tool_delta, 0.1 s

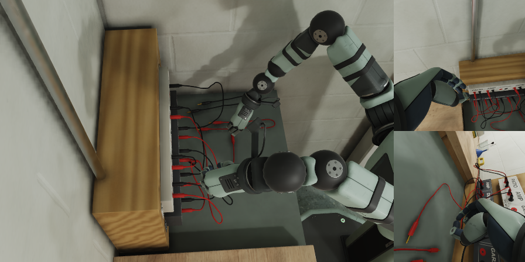R 118 1234 720, -35 93 13, -39 -2 -92, 0, tips 15 31 90, 16 46 91, 6 36 62, -8 34 55. L 34 776 357, -8 79 60, 90 -20 39, 9, tips 13 -29 105, 18 -50 105, 3 -50 105, -10 -51 102. Base. Camera 1363, -1 87 50, 100 1 0

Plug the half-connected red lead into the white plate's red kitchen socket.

R508493515506497517501t500502499i500498499m499500500r500499500 L500499500500500500501t500500500i500499500m500500500r500499500 B500500500
